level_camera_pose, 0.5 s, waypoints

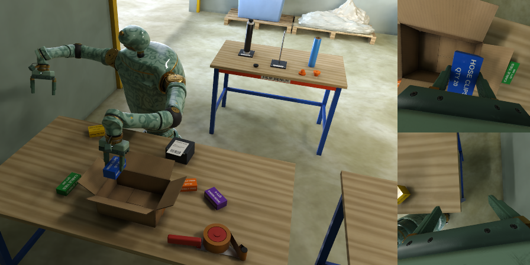R -833 974 1760, -4 91 -41, -99 1 11, 110. L -303 945 1107, -5 99 -14, -96 -1 29, 54. Base. Camera 1149, 3 57 82, 100 -5 0
R292744690496591459401501511110 L424736527495599486404499529054 B500500500

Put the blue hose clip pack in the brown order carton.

L425764527495599486404499528052
